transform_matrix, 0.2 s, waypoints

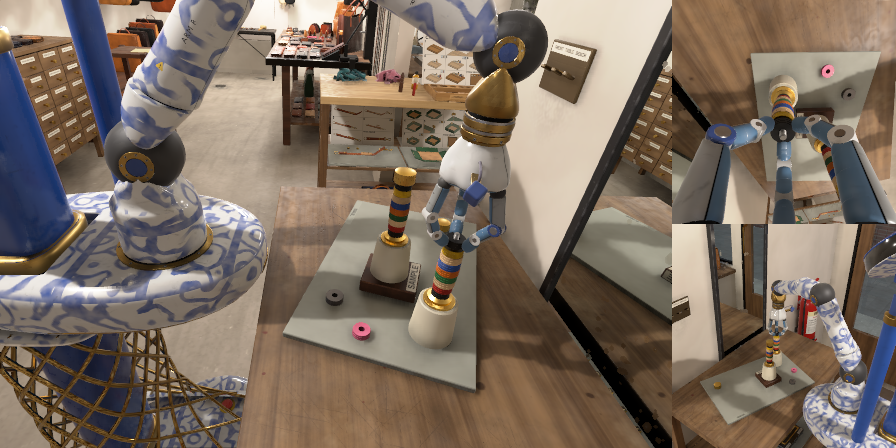R 529 -113 1077, 0 1 -100, -64 77 1, 23, tips 0 -21 146, 16 9 146, -16 9 146. Base. Camera 323 -561 1382, 6 84 -54, 100 -3 6
matrix: -0.767 -0.641 -0.002 0.529 -0.641 0.767 0.011 -0.113 -0.006 0.010 -1.000 1.077; gripper: 0.023; thumb: 0.000 -0.021 0.146; index: 0.016 0.009 0.146; middle: -0.016 0.009 0.146
base: 0.000 0.000 0.000

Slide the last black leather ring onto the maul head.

matrix: -0.768 -0.641 0.001 0.529 -0.641 0.768 0.011 -0.113 -0.007 0.008 -1.000 1.074; gripper: 0.008; thumb: 0.000 -0.008 0.140; index: 0.001 0.000 0.137; middle: 0.000 0.001 0.137
